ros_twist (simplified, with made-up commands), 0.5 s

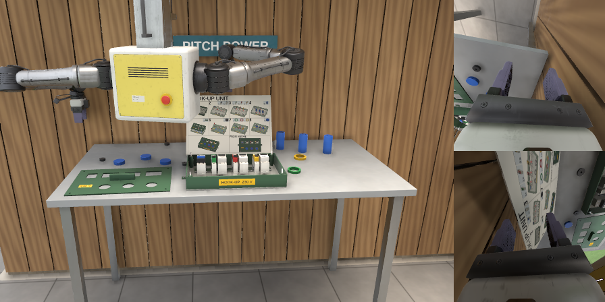R 397 -212 304, 0 0 -100, -97 -24 0, 58. L 239 500 158, 0 0 -100, 97 25 0, 58. Base. Camera -1403 -528 614, 93 17 -33, 18 -98 0

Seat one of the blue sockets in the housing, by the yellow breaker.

right_twist: {linear: {x: 0.004, y: -0.171, z: -0.002}, angular: {x: 0.00, y: 0.00, z: -0.13}}
right_gripper: {position: 0.058}
left_twist: {linear: {x: 0.000, y: 0.000, z: 0.000}, angular: {x: 0.00, y: 0.00, z: 0.00}}
left_gripper: {position: 0.058}
cmd_vel: {linear: {x: 0.000, y: 0.000}, angular: {z: 0.000}}
